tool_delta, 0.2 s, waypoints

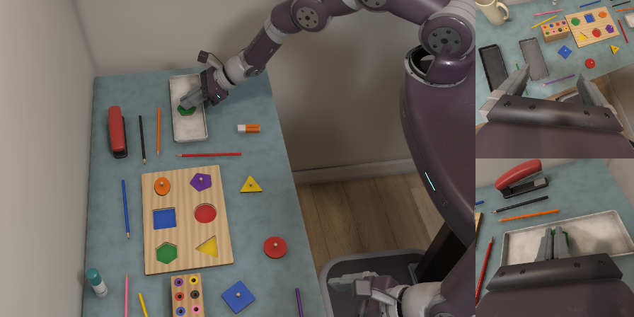R -151 1040 988, -81 58 -10, -11 1 99, 7. L 149 834 311, -63 73 25, 36 0 93, 94. Camera 1072, -1 80 61, 100 1 0

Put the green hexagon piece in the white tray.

R499500501500500500528 L500500500500500500500
